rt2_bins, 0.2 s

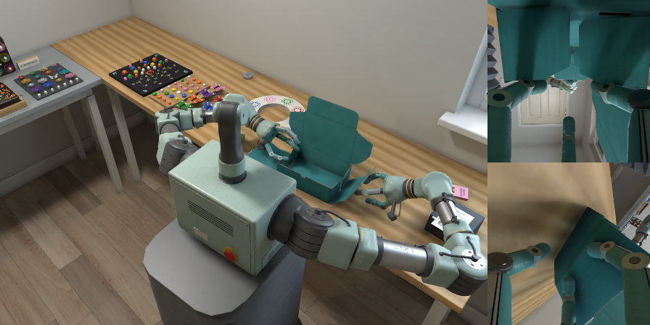R 455 -196 60, 0 82 -58, 0 58 82, 54, tips 0 -35 147, 30 17 146, -30 17 147. L 455 93 98, -3 -97 -24, 85 10 -52, 64, tips 0 40 147, 34 -20 147, -35 -20 147. Base. Camera -520 -487 1032, 58 48 -66, 62 -78 -3

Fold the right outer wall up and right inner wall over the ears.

0 128 152 139 130 128 128 158 128 128 128 128 128 128 128 128 128 128 128 128 128 128 128 130 128 128 128 128 128 128 128 128 128 128 128 128
